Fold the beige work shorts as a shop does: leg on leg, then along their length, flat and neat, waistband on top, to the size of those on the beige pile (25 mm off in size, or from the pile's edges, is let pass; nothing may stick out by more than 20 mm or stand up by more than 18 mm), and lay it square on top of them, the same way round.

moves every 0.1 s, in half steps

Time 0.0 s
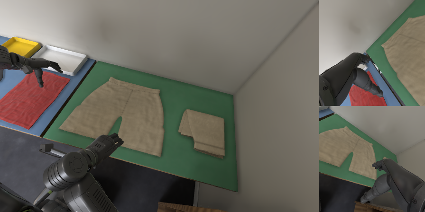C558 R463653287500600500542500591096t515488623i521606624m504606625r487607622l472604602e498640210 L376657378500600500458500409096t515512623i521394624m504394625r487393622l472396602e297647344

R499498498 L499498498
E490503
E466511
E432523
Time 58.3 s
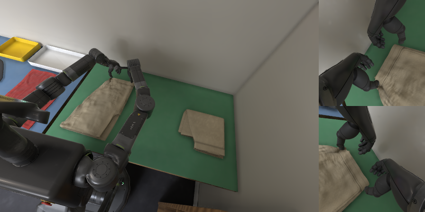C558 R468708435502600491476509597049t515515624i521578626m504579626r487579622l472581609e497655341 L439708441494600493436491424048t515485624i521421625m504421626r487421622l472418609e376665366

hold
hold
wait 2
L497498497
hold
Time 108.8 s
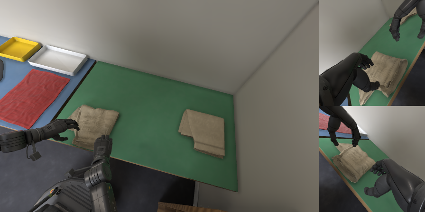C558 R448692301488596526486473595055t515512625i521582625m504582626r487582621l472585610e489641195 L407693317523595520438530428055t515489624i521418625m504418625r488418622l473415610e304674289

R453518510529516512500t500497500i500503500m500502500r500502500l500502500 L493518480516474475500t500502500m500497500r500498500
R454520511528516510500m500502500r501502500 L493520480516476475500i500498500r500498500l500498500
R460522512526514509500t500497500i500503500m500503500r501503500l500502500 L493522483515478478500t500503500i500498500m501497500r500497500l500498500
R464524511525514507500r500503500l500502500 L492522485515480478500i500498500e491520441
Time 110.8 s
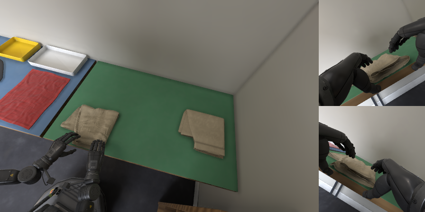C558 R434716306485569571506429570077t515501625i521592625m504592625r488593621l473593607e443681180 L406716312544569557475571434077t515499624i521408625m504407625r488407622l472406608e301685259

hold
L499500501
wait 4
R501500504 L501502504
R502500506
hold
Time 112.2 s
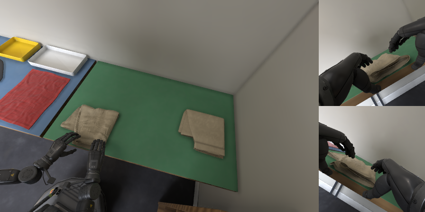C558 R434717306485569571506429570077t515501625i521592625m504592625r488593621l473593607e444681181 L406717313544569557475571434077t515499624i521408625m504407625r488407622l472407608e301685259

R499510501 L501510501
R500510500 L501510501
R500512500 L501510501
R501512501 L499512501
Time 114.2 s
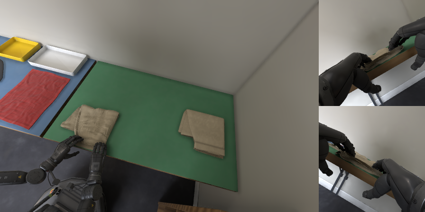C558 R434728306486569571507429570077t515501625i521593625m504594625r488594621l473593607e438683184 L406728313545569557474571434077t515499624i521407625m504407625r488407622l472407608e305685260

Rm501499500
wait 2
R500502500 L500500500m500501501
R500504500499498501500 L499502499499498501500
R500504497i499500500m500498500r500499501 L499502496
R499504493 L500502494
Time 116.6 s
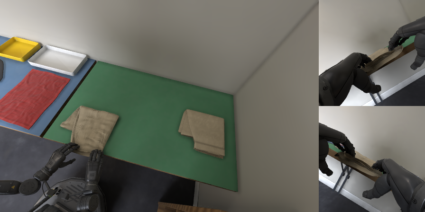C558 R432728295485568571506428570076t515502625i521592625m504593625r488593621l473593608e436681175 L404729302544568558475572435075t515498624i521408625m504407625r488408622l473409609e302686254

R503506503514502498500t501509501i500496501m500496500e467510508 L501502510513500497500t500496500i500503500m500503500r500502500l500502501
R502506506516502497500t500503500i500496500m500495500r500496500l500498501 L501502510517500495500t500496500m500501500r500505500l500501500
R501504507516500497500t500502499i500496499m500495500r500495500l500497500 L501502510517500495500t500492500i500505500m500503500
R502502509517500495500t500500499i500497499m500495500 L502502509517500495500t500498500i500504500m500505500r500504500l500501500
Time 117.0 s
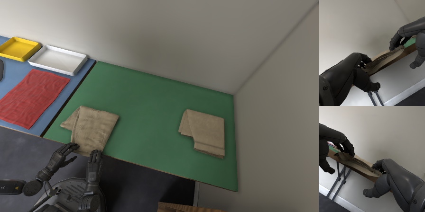C558 R432729296487561578504422562069t515506625i521589625m504590625r488589621l473589609e431683177 L404729303546561565477579443067t515492624i521411625m504409625r488412622l473412609e304686256

R502502509519500497500t500503500i500495500m500495500r500494500l500496500 L504500510519500497500t500497500i500505500r500504500l500503500
R502502509517500495500t500505500i500495500m500495500 L502500509519500497500i500505500m500505500
R502500506516500497500t500505500i500494500m500495500r500495500l500496500 L501498507516500497500t500496500i500505500m500505500r500505500l500504500
R501498504511502498500t500504500i500495500m500495500r500495500 L502496506510500496500i500505500m500505500
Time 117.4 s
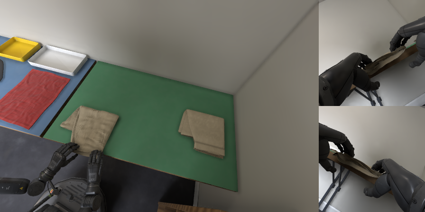C558 R433728298489550586502414551058t515511624i521583625m504585625r488584621l473583609e428685181 L404728305548550572479586454056t515488624i521417625m504416625r488418622l473416609e308686257

R501496504507502499500t500504500i500494500m500495500r500495500l500496500 L501496504506500498500t500496500i500505500m500505500r500505500l500504500
R500496506504500499500t500504500m500495500r500495500 L501496504504500499500t500497500i500505500m500505500
R501496504504500499500t500504500i500495500m500495500r500495500l500495500 L501494504504500499500t500496500i500505500m500505500r500505500l500504500
R501494504504500499500t500504500i500495500m500495500r500495500 L501494504504500499500t500496500i500505500m500505500l500504500
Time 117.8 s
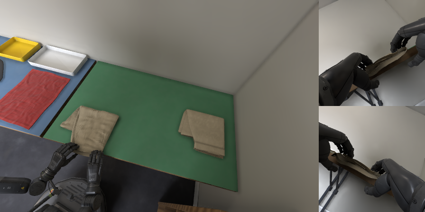C558 R433727299490547588501412547049t515515624i521578625m504580625r488579621l473579609e427685183 L404727306548547574480588457046t515484624i521423626m504422625r488423622l473421609e309686258

R501494504504500499500t500504500i500495500m500495500r500495500l500495500 L501494504504500499500t500496500i500505500m500505500r500505500
R501494504504500499500t500504500i500496500m500495500r500495500 L501496504504500499500t500496500i500504500m500505500l500504500
R501496504504500499500t500504500i500496500m500495500r500495500l500495500 L501496504504500499500m500501500r500505500l500505500
R501496504t500504500i500496500m500495500r500495500l500497500 L500494506504500499500t500490498i500506499m500503499r500505500l500506500
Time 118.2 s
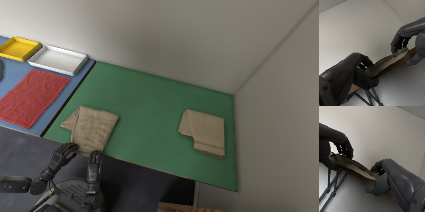C558 R433726299490544589500410544039t515520624i521573625m504574626r488573622l473573609e426685184 L405726306549544575481590460038t515479624i521427626m504426625r488428622l473426609e310686259

R501494504503500500500t500504500i500496500m500495500r500495500l500495500 L500492503504500499500t500496500i500506500m500505500r500505500l500503500
R501488504t500504500i500496500m500494500r500495500l500497500 L500490503t500497500l500503500
R501486504499500501500t500504500i500496500m500494500r500495500l500495500 L500486503499500501500t500499501i500504500m500504500r500504500l500504500
R500484503t500505500i500496500m500494500r500496500 L498484504496500501500t500497500i500504500m500505500
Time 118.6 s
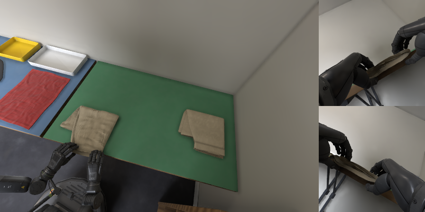C558 R433724300490544589501410544030t515524624i521569625m504568626r488568622l472569609e427685184 L405724307549543576481590461028t515475624i521433625m504431625r488433622l473430609e309686259

R500484503497500500500t500505500i500496500m500494500r500495500l500495500 L500482503496500501500t500496500i500505500m500505500r500505500l500505500
R500482503497500500500t500505500i500496500 L501484504t500496500m500504500
R501482504496500501500t500505500i500496500m500495500r500495500l500495500 L501484504496500501500t500496500i500505500m500505500r500505500l500505500
R501486507494500502500t500505500i500496500 L502486509494500500500t500496500m500505500
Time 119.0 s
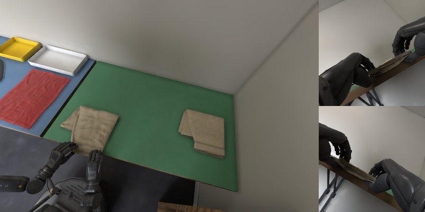C558 R433721300489546588501411546017t516531625i521563625m504561626r488562622l472563609e428685181 L405720307548546574480589458016t515470624i521439626m504437625r488439622l473436609e306686259

R502488511493500501500t499505500i500496500m500495500r500495500l500495500 L502488511493500501500t500496500i500505500m500505500r500505500l500505500
R502490514493500501500t499505500i500496500 L502490514493500501500t500496500m500505500
R502490514493500501500t500502499m500499499r500497500 L501490513494500502500t500496500
Rt501510497i499495499m500497499r500495500l500495500 Lt500495499i500504499m500501500r500504500l500504500
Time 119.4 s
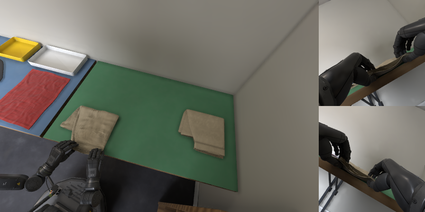C558 R434719302489550586502414551008t515535624i521559625m504558625r488557622l472559609e429684181 L405719309548550572479587454007t516465624i521443626m504443625r488443622l473440609e305685260

R501496504t502517494i499491497m500494498r500495500 L501498504t501487495i499508497m500503498r500506500l500506500
Rt502521492i499490496m500493498 Lt502480492i499512495m500505497l500506500
Rm500494497 Lt502481493i499512496m500506498
Ri499490496r500499500l500499500 Lt502481493
R501500504m500494497 L500500503
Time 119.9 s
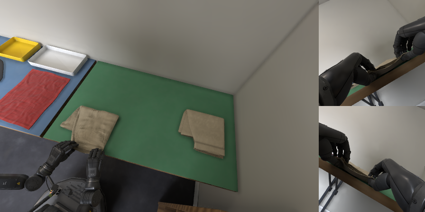C558 R434719302489550586502414551000t516541623i521557625m504555625r488553622l472555609e430684181 L405719309548550572479586454002t516462623i521444625m504445624r488448622l472447610e305685260

Rt502517493r500499500 Lt502480492i499513495m500505498r500502500l500501500
Li499514495l500502500
Lt502479492
Rt502517493i500489496l501499500
Li499514494m500505498r500501500
Lm500506498l500501500
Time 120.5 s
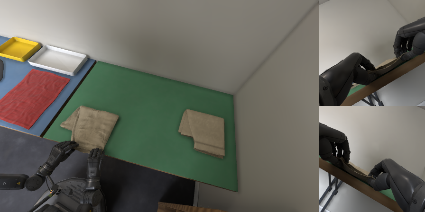C558 R434719303489550586502414551000t516542623i520557625m503555625r488552622l473553609e430684181 L405719310548550572479587454001t516462624i522445626m504445625r488451622l472449609e305685260

Lt502478491i498515494
hold
Lr500501500
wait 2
R501494504 L500494506
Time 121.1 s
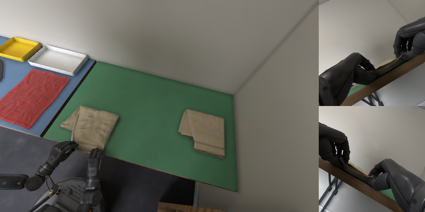C558 R434719303489550586502414551000t516542623i521557625m503555625r488552622l473553609e430684181 L405719310548550572479587454001t515462624i520444626m503446625r488452622l472450609e305685260

R502486509 L502486511
R503478516 L503478516
R503474519m501494498 L505474517
R503470521 L504470520
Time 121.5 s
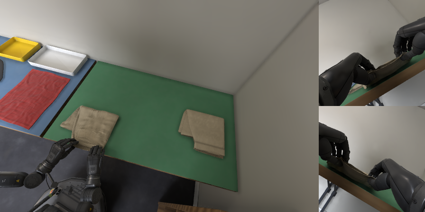C558 R434715305489550586502414551000t516542623i521557625m504555625r488552622l473553609e431684182 L406715312548550572479586454001t515462624i520444626m503446625r488452622l472450609e304685261

R503468521 L504468523
R504464523r500499500 L506464524
R506460524t502518492 L505460527
R507456526m500494497 L505456527
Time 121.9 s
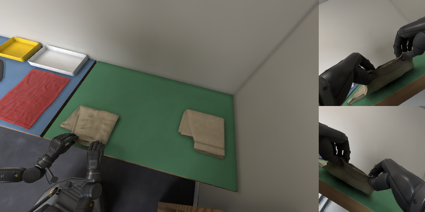C558 R435707310489550586502414551000t516542623i521557625m504555625r488551622l473553609e434684183 L407707317548550572479586454001t515462624i520444626m503446625r488452622l472450609e303685263

R505454527 L505454527
R505450527 L505452527
R507446529 L505446527
R507444526 L505444527e499494520
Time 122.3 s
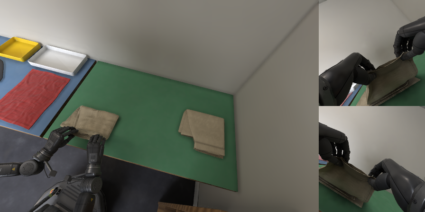C558 R437699315489551586502414551000t516542623i521557625m503555625r488551622l473553609e439683186 L408698322548550572479586454001t515462624i520444626m503446625r488452622l472450609e302684265

R505440527503498500500 L505440527
R504440526 L506440524
R506436524 L504436523
R504432520 L504434520
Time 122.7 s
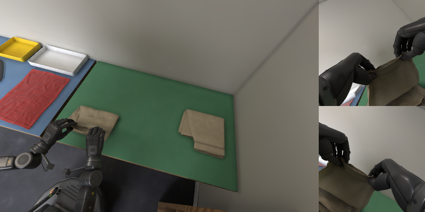C558 R438685321488550586501414550000t516542623i521557625m503555625r488551622l473553609e446681190 L409684328548550572479586454001t515462624i520444626m503446625r488452622l472450609e303683269

R505430517 L503430519
R503428516 L505428517e507494523
R503426516501500499500 L502426517501500499500
R503424516504500499500 L502424517
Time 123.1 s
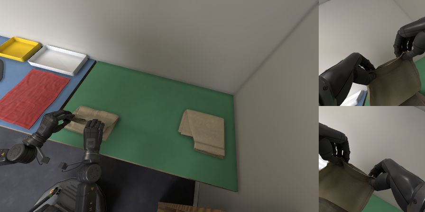C558 R439670324489549586501413550000t516542623i521557625m503555625r488551622l473553609e453678194 L410670331548550572479587454001t515462624i520444626m503446625r488452622l472450609e304682273

R502422514504500499500 L502424514504500499500
R501422513504500499500 L502422514506500498500
R502420511507500499500 L501422513506500498500e515488535
R502422511507500499500 L501422510506500498500e516486536
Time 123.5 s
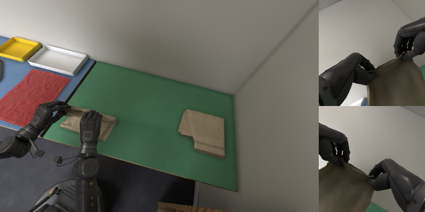C558 R439656326489547588501412547000t516542623i521557625m503555625r488551622l473553609e460674199 L411656334549547574480588457001t515462624i520444626m503446625r488452622l472450609e307680278

R501422510507500499500e535476528 L501422507507500499500e518486535
R500424506e537472526 L500424506e522486531
R500426503504500499500e533472525 L498424504504500499500e522484531
R500426500506500498500 L499426501506500498500e524484530
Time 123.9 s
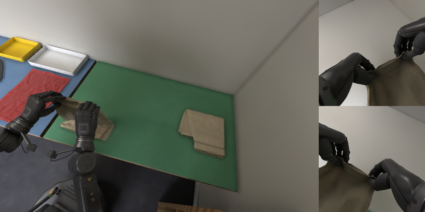C558 R440639328489543590500410543000t516542623i521557625m503555625r488551622l473553609e467669205 L411639335549544576481590460001t515462624i520444626m503446625r488452622l472450609e312677285

R500428497506500498500 L500428497506500498500e525484528
R499430493504500499500 L500430494504500499500
R501432492504500499500 L501432492504500499500
R501436489504500499500 L501436489504500499500
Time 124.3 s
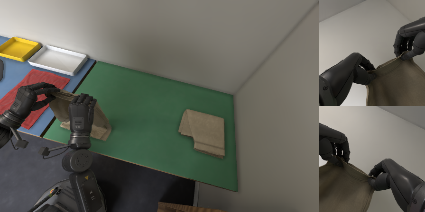C558 R440625327490540591499409540000t516542623i521558625m503555625r488551622l473553609e472664208 L412625334549541577481591463001t515462624i520444626m503446625r488452622l472450609e317674291

R502438487504500499500 L501438486504500499500
R502440485504500499500 L502440485504500499500e533480525
R504442483 L502444485504500499500m501506497e528474531
R503446482503500500500 L502448485504500499500e523466541
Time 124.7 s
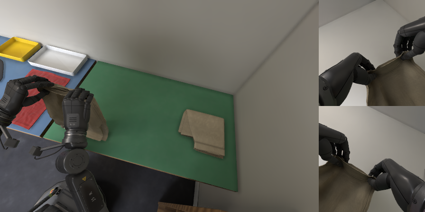C558 R441614324490538592499408538000t516542623i521558625m503554625r488551622l473553609e478658210 L413614332549538578482592466001t515461624i520444626m504446625r488452622l472450609e324670296

R501450483504500499500 L501450483e522466537
R501454483504500499500 L501452483504500499500e525472526
R502456485 L501456483e529480515
R502462485503500500500 L500462484e524478518
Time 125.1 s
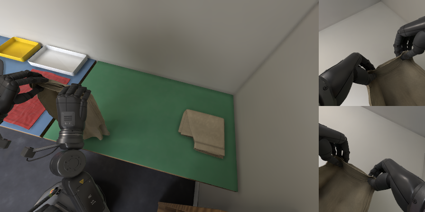C558 R442605321490537593498407537000t516542623i521558625m503554625r488551622l473553609e481653211 L414605328550537579482593468001t515461624i520444626m504446625r488452622l472450609e329664301

R500462484 L500464484501500499500e518466529
R499468487 L499468487e512466529
R499472487501500499500 L498472489503500500500
R498480491 L498480491
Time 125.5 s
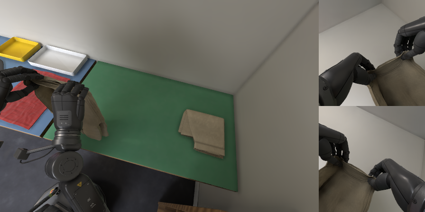C558 R443600319490536593498407536000t516542623i521558625m503554625r488551622l473553609e484649211 L414600327550536579483593469001t515461624i520444626m504446625r488452622l472450609e332658306

L498490494501500499500
hold
hold
R496498498
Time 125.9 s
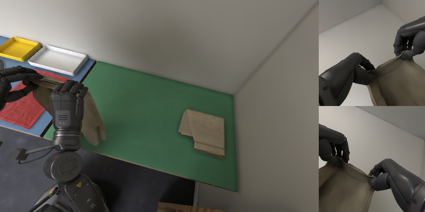C558 R443599319490535593498406535000t516542623i521558625m503554625r488551622l473553609e484648211 L414599326550535579483594469001t515461624i520444626m504446625r488452622l472450609e333658306

hold
hold
hold
hold
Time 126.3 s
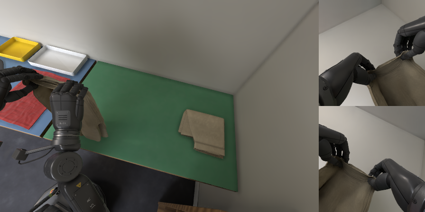C558 R443599318490535593498406535000t516542623i521558625m503554625r488551622l473553609e484648211 L414599326550535579483594469001t515461624i520444626m504446625r488452622l472450609e333658306

hold
R495496497
R493496495
hold
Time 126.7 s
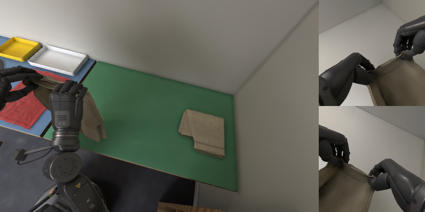C558 R443598318490535593498406535000t516542623i521558625m503554625r488551622l473553609e484648211 L414599326550535579483594469001t515461624i520444626m504446625r488452622l472450609e333658306

hold
hold
L496496498
hold
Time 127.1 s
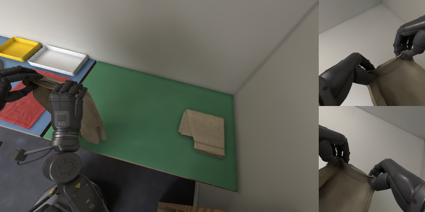C558 R443598318490535593498406535000t516542623i521558625m503554625r488551622l473553609e484648211 L414599326550535579483594469001t515461624i520444626m504446625r488452622l472450609e333658306

hold
hold
hold
hold
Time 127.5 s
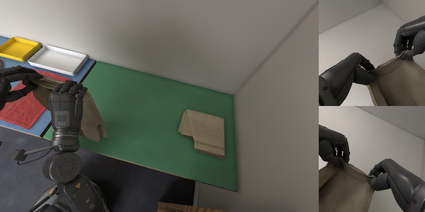C558 R443598318490535593498406535000t516542623i521558625m503554625r488551622l473553609e484648211 L414599326550535579483594469001t515461624i520444626m504446625r488452622l472450609e333658306

hold
hold
hold
hold
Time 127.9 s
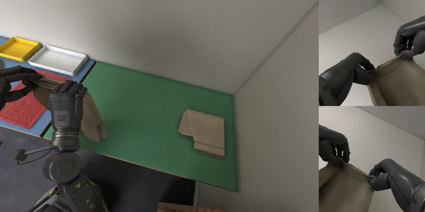C558 R443598318490535593498406535000t516542623i521558625m503554625r488551622l473553609e484648211 L414599326550535579483594469001t515461624i520444626m504446625r488452622l472450609e333658306

hold
hold
hold
hold
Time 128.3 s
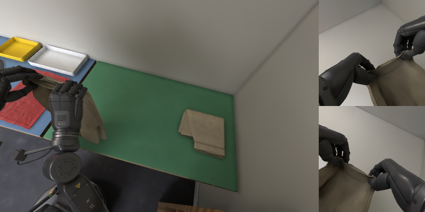C558 R443598318490535593498406535000t516542623i521558625m503554625r488551622l473553609e484648211 L414599326550535579483594469001t515461624i520444626m504446625r488452622l472450609e333658306

hold
hold
hold
hold
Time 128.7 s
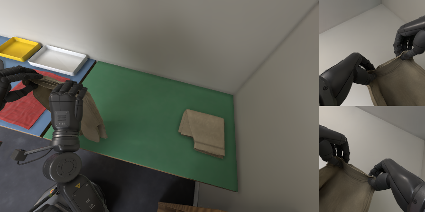C558 R443598318490535593498406535000t516542623i521558625m503554625r488551622l473553609e484648211 L414599326550535579483594469001t515461624i520444626m504446625r488452622l472450609e333658306

hold
hold
hold
hold
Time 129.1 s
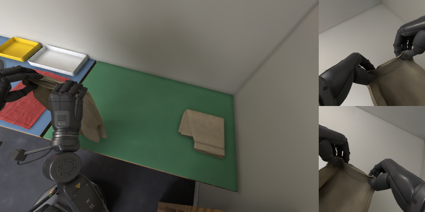C558 R443598318490535593498406535000t516542623i521558625m503554625r488551622l473553609e484648211 L414599326550535579483594469001t515461624i520444626m504446625r488452622l472450609e333658306

hold
hold
hold
hold
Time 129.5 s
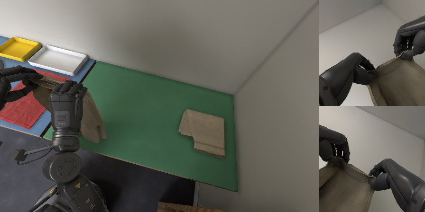C558 R443598318490535593498406535000t516542623i521558625m503554625r488551622l473553609e484648211 L414599326550535579483594469001t515461624i520444626m504446625r488452622l472450609e333658306

hold
hold
hold
hold
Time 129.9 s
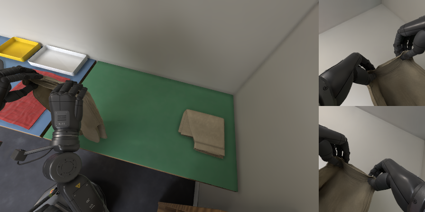C558 R443598318490535593498406535000t516542623i521558625m503554625r488551622l473553609e484648211 L414599326550535579483594469001t515461624i520444626m504446625r488452622l472450609e333658306

hold
hold
hold
B494499500
B482496500
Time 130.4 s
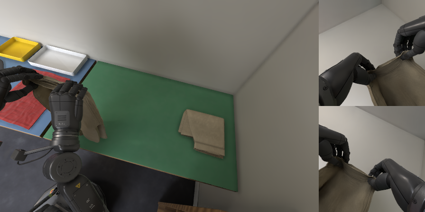C558 R443599318490535593498407535000t516542623i521558625m503554625r488551622l473553609e484648210 L414599326550535579483593469001t515461624i520444626m504446625r488452622l472450609e333658305

B467492500
B454490501
B446488501
B442487501
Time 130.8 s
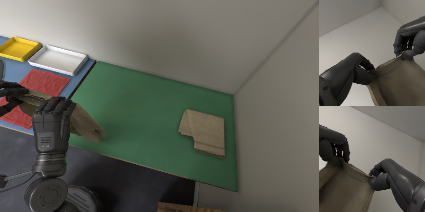C558 R438598300490535593498406535000t516542623i521558625m503554625r488551622l473553609e480648193 L410598308550535579483594469001t515461624i520444626m504446625r488452622l472450609e329658288

B445487500
B451489500
B462492500
B475495501
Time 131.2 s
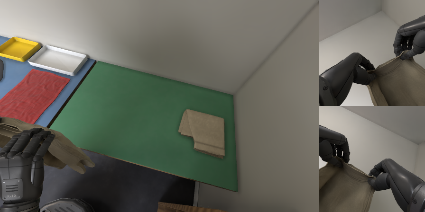C558 R433598278490535593498406535000t516542623i521558625m503554625r488551622l473553609e475648172 L405598286550535580483594469001t515461624i520444626m504446625r488452622l472450609e324658267

hold
hold
hold
hold
